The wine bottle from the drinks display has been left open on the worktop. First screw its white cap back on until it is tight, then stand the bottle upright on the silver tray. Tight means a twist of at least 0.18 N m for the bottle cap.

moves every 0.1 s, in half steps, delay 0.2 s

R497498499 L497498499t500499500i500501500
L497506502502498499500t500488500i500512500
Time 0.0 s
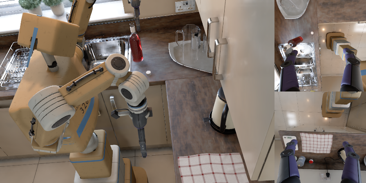C545 R483694388500600500500500600126t500426646i500574647e430625366 L479689564500600500500500400126t500575646i500426647e433623529

L497516506501494497500i500512500
L498538513501488495500t500490500i500511500
L496564521503480494500t500493500i500511500
L497584530504474491500t500494500i500511500
L497598534505470488500t500495500i500511500
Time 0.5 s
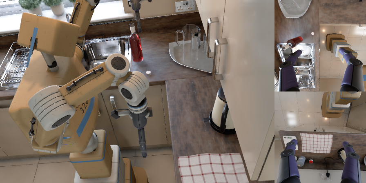C545 R483694388500600500500500600126t500426646i500574647e430625366 L479698567503600501510501400103t500560647i500441647e438626524

L498606536506468487500t500494500i500511500e548540491
L497610539506466487500t500493500i500511500
L495608540506466487500t500492500i500509500
L497610539508464486500t500492500i500505500
L497610534507462484500t500492500i500503500
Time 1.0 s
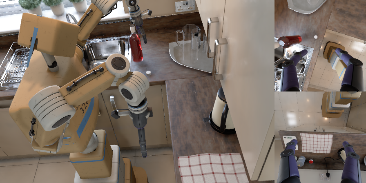C545 R483694388500600500500500600126t500426646i500574647e430625366 L480727577512599507539502408075t500550647i500458647e452638523

L496612528507460484500t500492500e545562525
L493616520509462483500t500499500i500510499
L490614511511470484500t500497500i500501500
L488614503513476483500t500493499i500510499
L487616494516478484500t500498499i500496500e537604480
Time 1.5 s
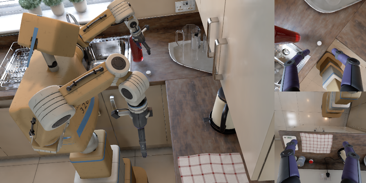C545 R483694388500600500500500600126t500426646i500574647e430625366 L479759585521596520567501426060t500542647i500465647e464656528

L485608486516480484500
L486594480514484485500
L489572481512486488500
L492544486508490493500
L495524491504496495500
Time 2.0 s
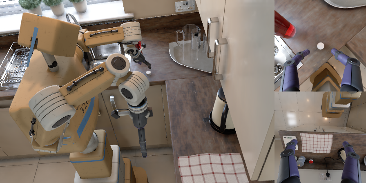C545 R483694388500600500500500600126t500426646i500574647e430625366 L476785583527589536579501438061t500540646i500462647e471683520

L498510497502498496500
L499502498
hold
hold
hold
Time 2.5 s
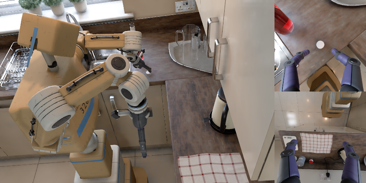C545 R483694388500600500500500600126t500426646i500574647e430625366 L476789582529588538580500440062t500540646i500461647e470687517

hold
hold
L496496500
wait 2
L498498501t500499500i500501500
L500504504t500495500i500505500
L502514508
L507528512t500495500i500505500
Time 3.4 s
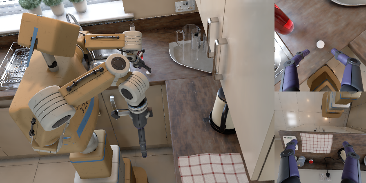C545 R483694388500600500500500600126t500426646i500574647e430625366 L476789582529588538580500440061t500539646i500462647e471688517

L511538515t500496500i500505500
L512538516t500496500i500505500
L511534515t500496500i500505500e495546503
L507526512t500496500i500505500e496536500
L502518508t500496500i500505500
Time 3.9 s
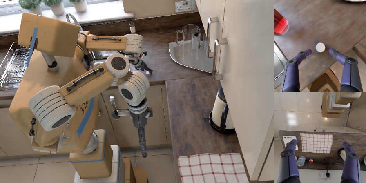C545 R483694388500600500500500600126t500426646i500574647e430625366 L479798586528588538580500440046t500532646i500469647e470697520

L500508504t500496500i500505500
Lt500496500i500505500
Lt500496500i500505500
Lt500496500i500505500
Lt500496500i500505500
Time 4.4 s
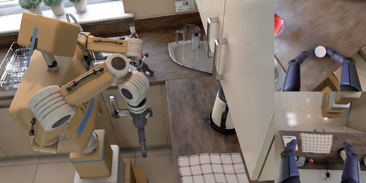C545 R483694388500600500500500600126t500426646i500574647e430625366 L480802588529588538580500440032t500525646i500476647e470700521

Lt500496499i500507498
L497494499t500488496i500520492
L497484499t500480492i500531485
L497468499t500478491i500532485
L497442502t500477491i500532485
L498416504500498500500
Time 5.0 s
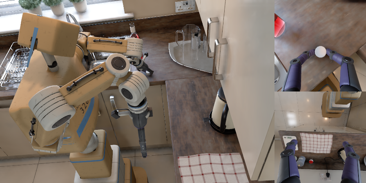C545 R483694388500600500500500600126t500426646i500574647e430625366 L480799587529588538580500440026t500523646i500480646e470698520

L495398507500482500500e502412492
L492386514500464500500
L491380519498452501500
L491372524498446501500
L488368528500442500500
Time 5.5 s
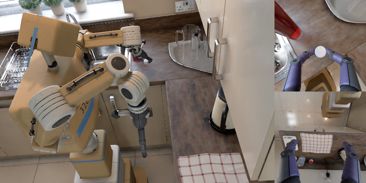C545 R483694388500600500500500600126t500426646i500574647e430625366 L479772590520588544592499460026t500522646i500480646e469675517

L488370528501442502500e468414493
L489368529499440503500
L489376532498440501500
L485388546500438500500
L480410561501440502500
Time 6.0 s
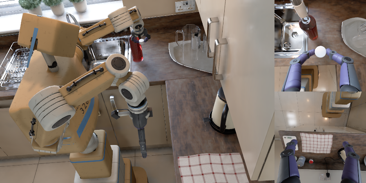C545 R483694388500600500500500600126t500426646i500574647e430625366 L476738598495588547599499512026t500522646i500480646e461652516

L475440575501450502500
L474468578501462502500
L480484561500474500500
L486494536500486500500
L492496514502494499500
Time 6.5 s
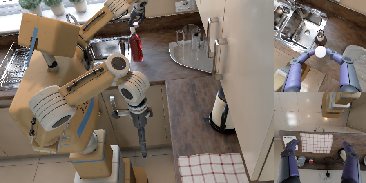C545 R483694388500600500500500600126t500426646i500574647e430625366 L470724616475588541586500551026t500522646i500480646e459648535

L495496503
hold
hold
hold
hold
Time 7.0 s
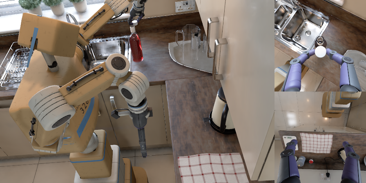C545 R483694388500600500500500600126t500426646i500574647e430625366 L469724618475588540584500554026t500522646i500480646e459648538

L497498499500498500500
L494498501
L491498508
L483500519
L476500530
L474502534
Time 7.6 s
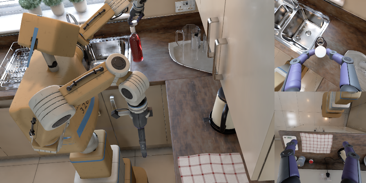C545 R483694388500600500500500600126t500426646i500574647e430625366 L468724620474588540584500555026t500522646i500480646e459648540

L478506529
L487510517
L492512507
L496514500
L496516498
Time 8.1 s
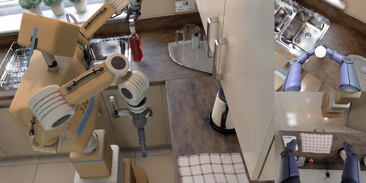C545 R483694388500600500500500600126t500426646i500574647e430625366 L463727627474588540584500555026t500522646i500480646e459650545

L496516498
L496514498e502504503
L498508497
hold
hold
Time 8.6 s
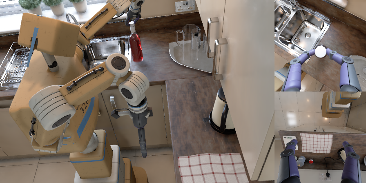C545 R483694388500600500500500600126t500426646i500574647e430625366 L463731627474588540584500555026t500522645i500480646e459652546

hold
L497500499500508500500
L496500498500518500500
L495500496500532500500
L495500496500544500500
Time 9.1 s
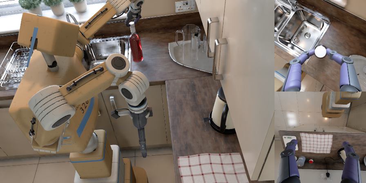C545 R483694388500600500500500600126t500426646i500574647e430625366 L463731627476588541586499551026t500522645i500480646e460652545

L494500497500552500500
L495500499500558500500
L495500499498562501500
L493500500498562501500e488486512
L493500500500560500500
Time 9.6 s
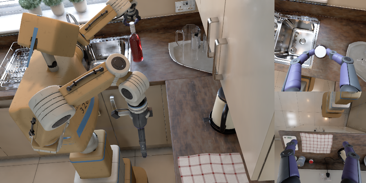C545 R483694388500600500500500600126t500426646i500574647e430625366 L463731627496588548600500509026t500522645i500480646e460650541

L493500500500560500500
L494500501500562500500
L494500501500560500500t500478490i500531486
L494500501500560500500e464484558
L494500501498560501500
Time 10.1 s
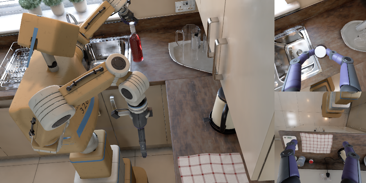C545 R483694388500600500500500600126t500426646i500574647e430625366 L463731627522588543589500454026t500522645i500480646e454646550

L495500503500562500500
L495500503500560500500
L495500503500556500500
L497500502499550498500
L497500502499538498500
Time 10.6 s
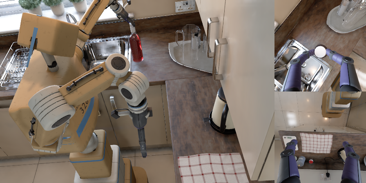C545 R483694388500600500500500600126t500426646i500574647e430625366 L463732628541588525552500414026t500522645i500480646e444645566

L496500500500524500500
L497500499500512500500
hold
hold
Lt500483494i500524491
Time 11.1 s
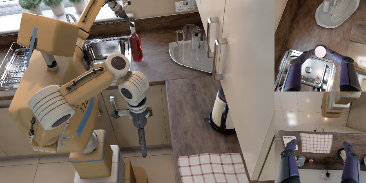C545 R483694388500600500500500600126t500426646i500574647e430625366 L463732628546588514529500404026t500522645i500480646e440646572

L497498499t500494499i500509498
Lt500501500i500499500
Lt500503500i500497500
Lt500504500i500495500
Lt500517500i500481500
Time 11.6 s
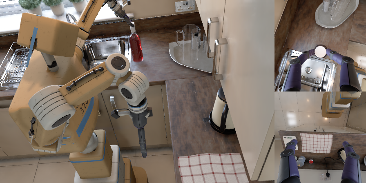C545 R483694388500600500500500600126t500426646i500574647e430625366 L462732628546588514529500404029t500524646i500478646e440646572

Lt500530500i500471500
Lt500536500i500465500
Lt500523500i500474500
hold
hold
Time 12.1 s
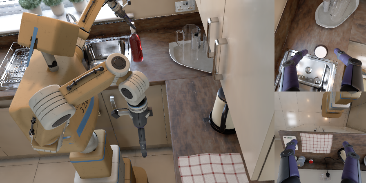C545 R483694388500600500500500600126t500426646i500574647e430625366 L463732628546588514529500404097t500559646i500445648e440646572

Lt500501500i500498499
hold
hold
hold
L497496495500494500500
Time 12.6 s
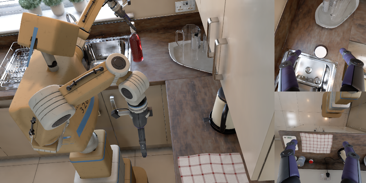C545 R483694388500600500500500600126t500426646i500574647e430625366 L463732628546588514529500404112t500565646i500436646e440646572

L496498493502488499500
L495500491502480496500
L495502491502474496500
L495504491502472496500e519494473
L494504490502472496500e518494471
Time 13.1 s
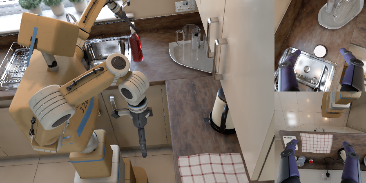C545 R483694388500600500500500600126t500426646i500574647e430625366 L462733627545587521542500409112t500565646i500436646e443645568

L492504491501470497500
L493506492501470497500
L497508490502472496500
L497512490504472495500
L498520492509474492500
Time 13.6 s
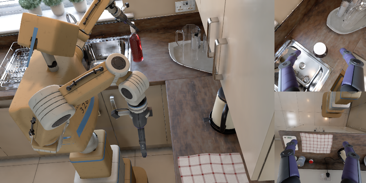C545 R483694388500600500500500600126t500426646i500574647e430625366 L461735626541585534565499424112t500565646i500436646e448645560

L498530492516480488500
L496536493518482487500
L497540495519482484500
L499544494519482484500
L500544496518484487500e540562481
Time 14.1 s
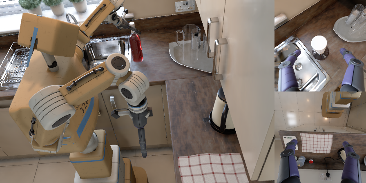C545 R483694388500600500500500600126t500426646i500574647e430625366 L461744625541575553579500439112t500565646i500436646e456653556

L500544496515490489500
L498540497509498492500
L497540499507500496500
L498540501507500496500
L498540501507500496500
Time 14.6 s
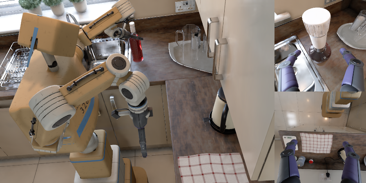C545 R483694388500600500500500600126t500426646i500574647e430625366 L462756625542565564584500445112t500565646i500436646e463669555

L498538501507500496500
L497532499505500497500
L497524499503500498500
L497510499
hold
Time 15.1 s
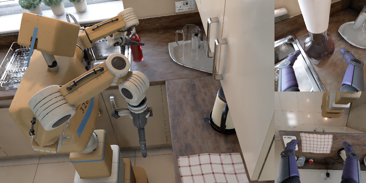C545 R483694388500600500500500600126t500426646i500574647e430625366 L462767626544560566583500445112t500565646i500436646e466681555

hold
hold
L497496499502500499500
hold
L496496500e514534464
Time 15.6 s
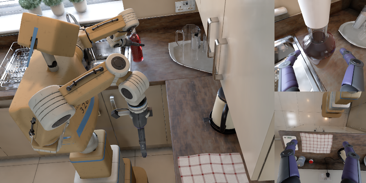C545 R483694388500600500500500600126t500426646i500574647e430625366 L462767626544560567583500445112t500565646i500436646e466681555

Le526572429
Le523594412
Le507600417
Le492598428
Le480598435
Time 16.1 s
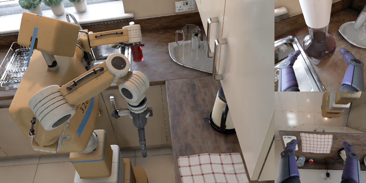C545 R483694388500600500500500600126t500426646i500574647e430625366 L462767626544560567583500445112t500565646i500436646e469700539

Le467598440
Le458594448
Le451588459
Le441586467
Le432584475
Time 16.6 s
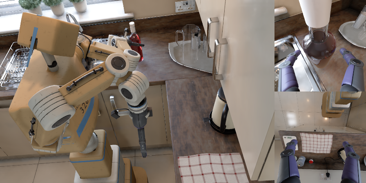C545 R483694388500600500500500600126t500426646i500574647e430625366 L462767626544560567583500445112t500565646i500436646e459727524

Le428576484
Le424568493
L499496498e421562500
Le417554509
Le414548516
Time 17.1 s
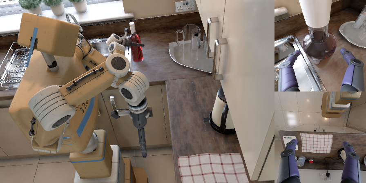C545 R483694388500600500500500600126t500426646i500574647e430625366 L462767626544560567584500445112t500565646i500436646e438748521

Le414540523
Le436526521
hold
hold
hold
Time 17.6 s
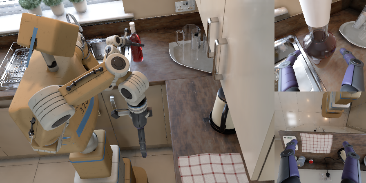C545 R482694388500600500500500600126t500426646i500574647e430625366 L462767626544560567584500445112t500565646i500436646e420757526

hold
hold
Le463510517
Le430518532
Le424516540
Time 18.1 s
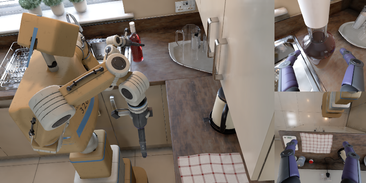C545 R483694388500600500500500600126t500426646i500574647e430625366 L462767626544559567584500445112t500565646i500436646e417758527

L497498499500500500500e428508543
Lt500497500i500503500e429502544
L499498498504500495500t500494500i500506500e441500525
L501498497513502490500e456500496
L501500497523502484500i500506500e456500477
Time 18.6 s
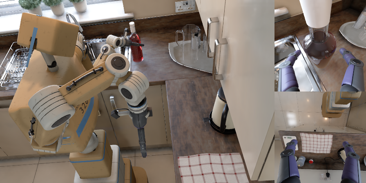C545 R483694388500600500500500600126t500426646i500574647e430625366 L462767626544558568584500446107t500562646i500439646e398760537

L499500498532500479500i500506500
L497500499535500477500t500499500i500506500
L497500499535500477500t500498500i500506500
L497500499532500479500t500496500i500506500
L497500499526500485500t500496500i500506500
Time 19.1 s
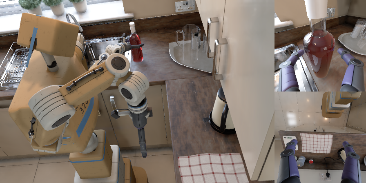C545 R483694388500600500500500600126t500426646i500574647e430625366 L463767626553530580584500445094t500558646i500447646e389760528

L497500499517500490500t500496500i500506501
Lt500496500i500506501
Lt500496500i500505500
Lt500496500i500505500
Lt500496500i500499500
